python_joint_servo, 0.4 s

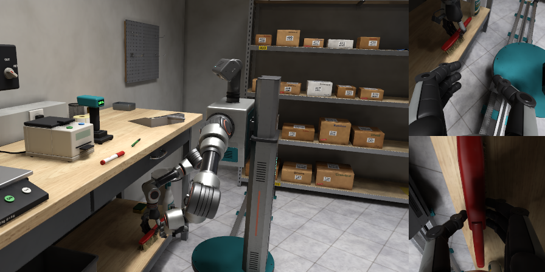R joints 34 5 -64 52 -145 68 -130, 471 -21 305, 0 1 -100, 100 -9 0, 30, tips 0 -25 145, 23 23 146, 0 23 146, -23 23 146. L joints -23 68 -49 129 30 -13 75, 257 218 471, 25 -70 -67, -94 -34 0, 60, tips 0 40 145, 23 -38 147, 0 -38 147, -23 -38 146. Torso joints 467. Base. Camera -234 1612 1306, 24 -94 -24, -97 -26 4
right.servo_j([0.594, 0.084, -1.115, 0.902, -2.528, 1.189, -2.276])
right.gripper.move(0.030)
right.move_thumb(0.000, -0.025, 0.145)
right.move_index(0.023, 0.023, 0.146)
right.move_middle(0.000, 0.023, 0.146)
right.move_ring(-0.023, 0.023, 0.146)
left.servo_j([-0.409, 1.180, -0.849, 2.243, 0.523, -0.234, 1.316])
left.gripper.move(0.060)
left.move_thumb(0.000, 0.040, 0.145)
left.move_index(0.023, -0.038, 0.147)
left.move_middle(0.000, -0.038, 0.147)
left.move_ring(-0.023, -0.038, 0.146)
torso.move(0.467)
base.move(0.000, 0.000, 0.000)

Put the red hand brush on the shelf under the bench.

right.servo_j([0.592, 0.083, -1.115, 0.898, -2.528, 1.187, -2.278])
right.gripper.move(0.037)
right.move_thumb(0.000, -0.028, 0.145)
right.move_index(0.023, 0.026, 0.146)
right.move_middle(0.000, 0.026, 0.146)
right.move_ring(-0.023, 0.026, 0.146)
left.gripper.move(0.061)
left.move_index(0.023, -0.038, 0.146)
